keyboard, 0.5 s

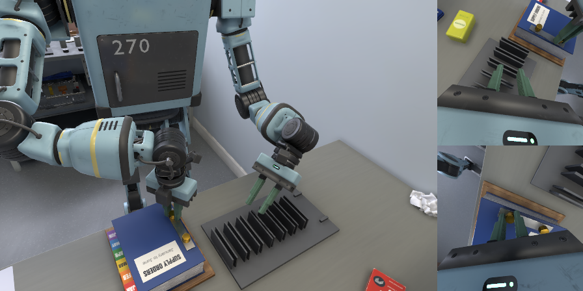R -79 571 456, 0 100 0, 92 0 -40, 18. L 132 537 465, -48 71 -52, -73 0 68, 30. Base. Camera 1385, 4 61 80, 100 -7 0

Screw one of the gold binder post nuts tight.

R> d1 w1 e64 x18
